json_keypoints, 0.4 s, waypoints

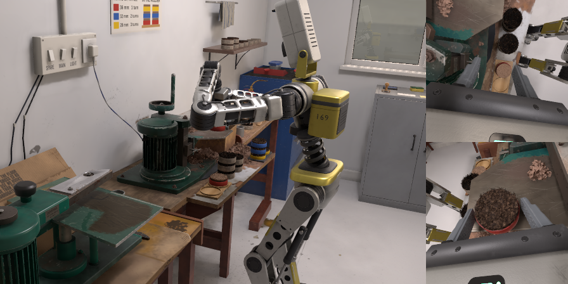R 456 -77 957, -23 81 -54, 96 27 0, 85. L 360 137 1065, 5 -32 -94, -100 -5 -3, 60. Base. Camera -474 1751 1518, 44 -85 -30, -88 -47 5
{"right": {"points": [482.8, -173.7, 1021.9, 405.4, -90.5, 957.0, 506.1, -62.6, 956.7]}, "left": {"points": [354.5, 176.2, 1178.8, 320.2, 135.5, 1064.1, 399.8, 139.3, 1066.7]}, "base": [0.0, 0.0, 0.000]}

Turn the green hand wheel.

{"right": {"points": [485.3, -184.3, 999.1, 405.3, -90.0, 956.1, 506.0, -62.3, 956.6]}, "left": {"points": [413.4, 170.2, 1232.9, 395.6, 114.1, 1121.0, 470.9, 139.9, 1124.4]}, "base": [0.2, -0.1, -0.001]}
